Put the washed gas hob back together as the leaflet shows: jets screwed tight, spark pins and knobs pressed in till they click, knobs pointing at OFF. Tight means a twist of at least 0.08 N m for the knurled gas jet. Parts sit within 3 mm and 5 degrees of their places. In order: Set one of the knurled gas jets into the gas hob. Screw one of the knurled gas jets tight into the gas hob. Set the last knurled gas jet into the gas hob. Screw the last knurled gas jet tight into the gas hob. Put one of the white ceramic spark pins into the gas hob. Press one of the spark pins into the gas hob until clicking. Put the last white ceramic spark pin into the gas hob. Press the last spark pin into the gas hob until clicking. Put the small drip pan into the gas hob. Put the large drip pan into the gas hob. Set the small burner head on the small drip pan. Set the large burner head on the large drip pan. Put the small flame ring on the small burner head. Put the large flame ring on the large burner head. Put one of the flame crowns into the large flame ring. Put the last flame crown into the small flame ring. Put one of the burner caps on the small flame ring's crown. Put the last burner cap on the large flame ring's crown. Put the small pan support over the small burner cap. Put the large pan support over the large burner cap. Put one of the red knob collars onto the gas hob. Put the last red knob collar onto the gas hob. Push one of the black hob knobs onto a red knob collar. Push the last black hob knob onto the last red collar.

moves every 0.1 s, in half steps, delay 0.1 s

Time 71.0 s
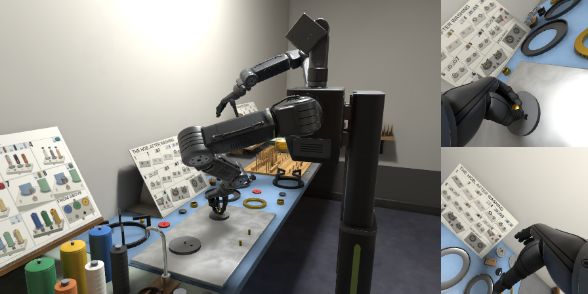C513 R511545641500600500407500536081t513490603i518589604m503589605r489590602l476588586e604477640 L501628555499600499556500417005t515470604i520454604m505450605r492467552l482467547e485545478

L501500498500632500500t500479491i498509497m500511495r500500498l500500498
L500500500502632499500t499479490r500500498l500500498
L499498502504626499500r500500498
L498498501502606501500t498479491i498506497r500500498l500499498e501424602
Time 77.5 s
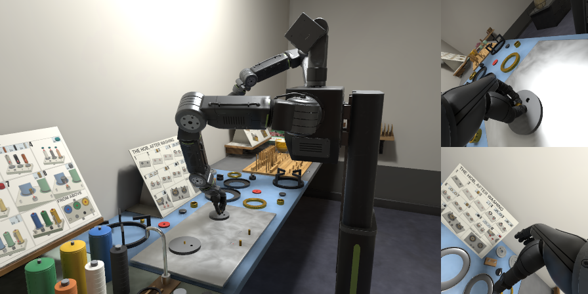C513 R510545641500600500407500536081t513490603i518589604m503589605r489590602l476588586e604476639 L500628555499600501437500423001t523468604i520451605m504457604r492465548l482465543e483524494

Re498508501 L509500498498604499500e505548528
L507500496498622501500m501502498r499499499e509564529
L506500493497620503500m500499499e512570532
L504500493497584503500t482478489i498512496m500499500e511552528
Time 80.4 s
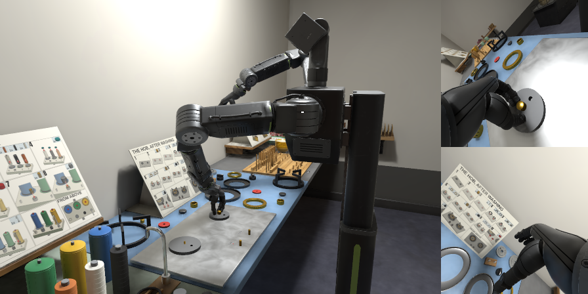C513 R510545641500600500407500536081t513490603i518589604m503589605r489590602l476588586e603476639 L499628556499600500452499412024t512480605i520443605m505444605r491467555l482468549e482529487

L502500499502456499500t501498499e502464532
L501500496500454500500t501498500i500501500e502484517
L501500496499436502500t501498500
L500500494498414501500e498518485
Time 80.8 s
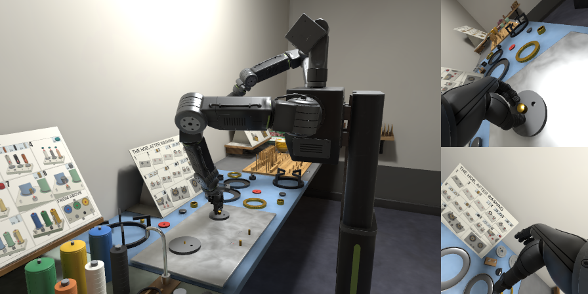C513 R510545641500600500407500536081t513490603i518589604m503589605r489590602l476588586e604477639 L499628557501600501476501403023t512479604i520443605m505444605r491467556l482468550e483525491

L501500496500398500500e499552466
L502500494500394500500e501584449
L503500495500424500500
L503500495500460500500e504546476
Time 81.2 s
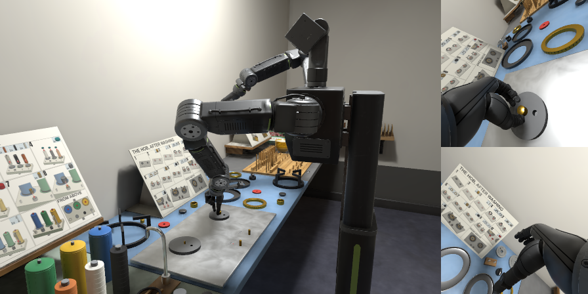C513 R510545641500600500407500536081t513490603i518589604m503589605r489590602l476588586e604477639 L499628556500600500539500408022t510479605i520444605m505444605r491467556l482468550e483535484

Lt503498500
Lt502499500i500502500m500502500
Lt501499500i500505500m500505500
L500500500500500500500
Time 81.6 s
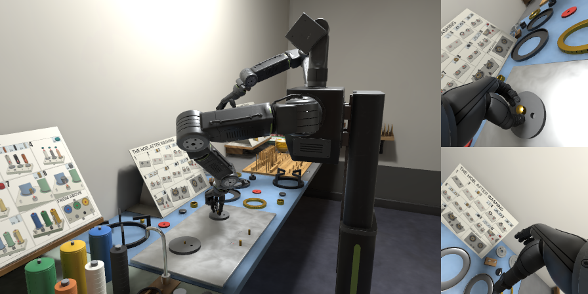C513 R510545641500600500407500536081t513490603i518589604m503589605r489590602l476588586e603476639 L499628556500600500548500412021t512479605i520445605m505445605r491467556l482468550e483537483

Lt501499500i500505500m500505500
Li500505500m500505500
Li500505500m500505500
Li500505500m500505500
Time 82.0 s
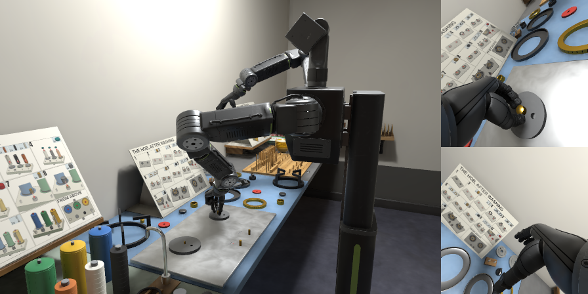C513 R510545641500600500407500536081t513490603i518589604m503589605r489590602l476588586e603476639 L499628556500600499548500412016t512479605i520450605m505450605r491467556l482468550e483537483

L502500499i500506500m500505500
L502500499500504500500i500505500m500505500
L502502499500534500500t502489497i499504498m500503498r500500499e500500484
L502502499500572500500t503479494i498507496m499505496r500500498l501499498e499490473
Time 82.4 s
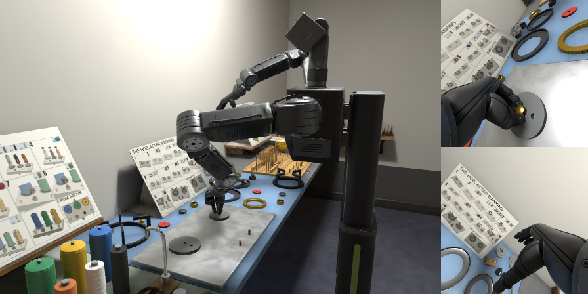C513 R510545641500600500407500536081t513490603i518589604m503589605r489590602l476588586e603476639 L499628556500600499546500411010t511479605i520456606m505457605r491467556l482468550e483536483

L502502499500600500500t503474491i497509495m499506495r500500497
L501502498502612501500t503474490i498511494m499506496
L499500502502614501500t502476491i498513494r500500498l500500498
L502500501501614498500m500503499r500500498e504452584
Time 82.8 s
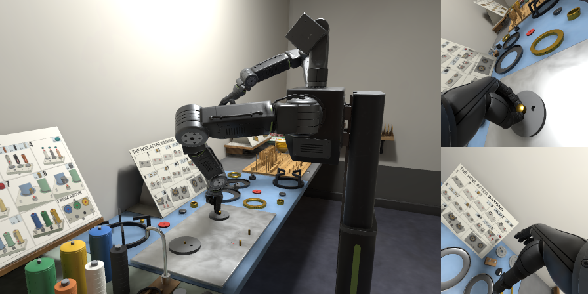C513 R510545640500600500407500536081t513490603i518589604m503589605r489590602l476588586e603476639 L499628556499600500489500401000t510470603i520454605m504463600r491467553l482467548e482528487

L505500495498614499500t505483493r500500498l500500498
L506498487496614501500m501506498r500500498l500500498e507504558
Re496498499 L504498485496614501500i495511496r500500498e507526543
L500500484498614501500i495513495r500500498l500499498e507550535
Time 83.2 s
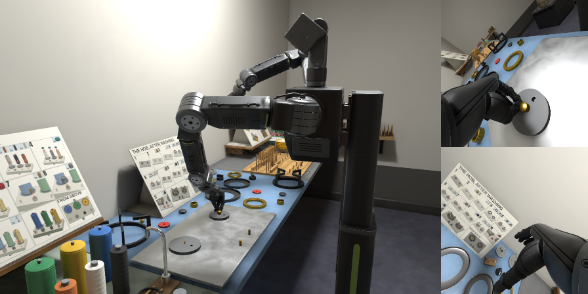C513 R511545642500600499407500536081t513490603i518589604m503589605r489590602l476588586e604476639 L500628558500600501428501431000t514456598i522456605m504464601r492467551l482467545e484526498

L495502486498614501500t501494498i495515495m500503499r500499498e510558532
L493504486498610501500i495517493m500504498e513564530
L491502487498578501500r500499499l500499499e511548528
L490504485r500499499e507528514
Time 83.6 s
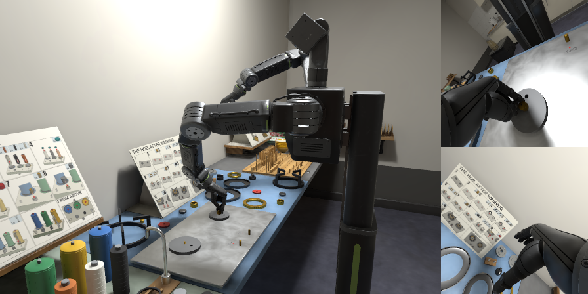C513 R511545642500600500407500536081t513490603i518589604m503589605r489590602l476588586e603476639 L501628558500600501400501491000t514454598i524451607m504466600r492466548l482466544e485536503

L488504484498514501500e503512503
Li493520492r500499499e501504502
Lm500502500r500499499
hold
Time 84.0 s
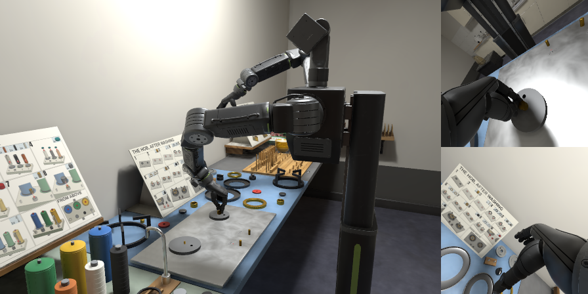C513 R511545641500600500407500536081t513490603i518589604m503589605r489590602l476588586e603476639 L501628557501600500400501502000t513453598i523451607m504467599r492465547l482465543e486537504

L499500496500500500500
hold
hold
Lt501494497i493520492m500503498
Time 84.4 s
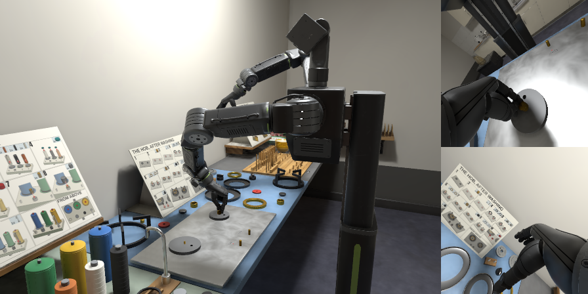C513 R510545641500600500407500536081t513490603i518589604m503589605r489590602l476588586e603476639 L501628557501600500400501501000t514453598i523453607m504467600r492464547l482465543e486537504

L501498498500500500500
hold
hold
hold
